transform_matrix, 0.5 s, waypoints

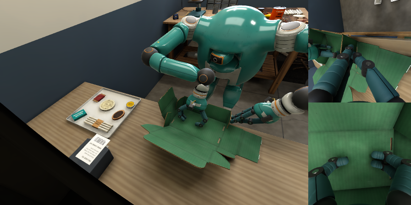R 519 -28 6, 34 -7 -94, -2 -100 7, 48, tips 0 -33 130, 12 32 131, -12 32 131. L 454 168 55, -2 -57 -82, 1 82 -57, 0, tips 0 -19 144, 12 -22 158, -12 -22 158. Base. Camera 977 113 576, -59 -44 -67, -54 84 -8
right matrix: 0.942 -0.015 0.336 0.519 0.009 -0.997 -0.071 -0.028 0.336 0.070 -0.939 0.006; gripper: 0.048; thumb: 0.000 -0.033 0.130; index: 0.012 0.032 0.131; middle: -0.012 0.032 0.131
left matrix: -1.000 0.013 -0.015 0.454 0.019 0.818 -0.575 0.168 0.005 -0.575 -0.818 0.055; gripper: 0.000; thumb: 0.000 -0.019 0.144; index: 0.012 -0.022 0.158; middle: -0.012 -0.022 0.158
base: 0.000 0.000 0.000

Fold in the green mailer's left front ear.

right matrix: 0.943 -0.013 0.334 0.519 0.010 -0.998 -0.067 -0.029 0.334 0.066 -0.940 -0.005; gripper: 0.049; thumb: 0.000 -0.034 0.132; middle: -0.012 0.031 0.134
left matrix: -1.000 0.012 -0.014 0.452 0.018 0.817 -0.576 0.110 0.005 -0.576 -0.818 0.035; thumb: 0.000 -0.036 0.127; index: 0.012 -0.013 0.157; middle: -0.012 -0.016 0.157
